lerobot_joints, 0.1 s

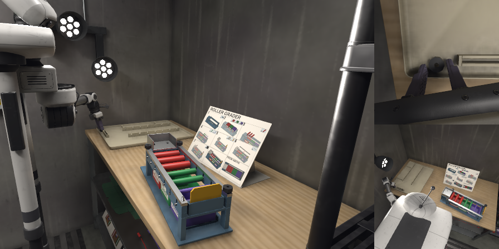R joints -94 81 80 48 94 80 37, 529 652 32, 24 4 -97, 18 -98 1, 36. Torso joints 637. Base. Camera 178 -1011 516, 52 81 -27, 85 -53 4
{"j1.pos": -93.5, "j2.pos": 81.4, "j3.pos": 80.4, "j4.pos": 47.6, "j5.pos": 93.9, "j6.pos": 80.0, "j7.pos": 37.3, "grip.pos": 33, "t1.pos": 637.3, "forward.pos": 0.0, "left.pos": 0.0, "turn_left.pos": 0.0}

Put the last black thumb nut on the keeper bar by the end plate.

{"j1.pos": -92.8, "j2.pos": 80.6, "j3.pos": 80.8, "j4.pos": 46.5, "j5.pos": 94.3, "j6.pos": 79.0, "j7.pos": 37.7, "grip.pos": 33, "t1.pos": 637.4, "forward.pos": 0.1, "left.pos": -0.1, "turn_left.pos": 0.0}
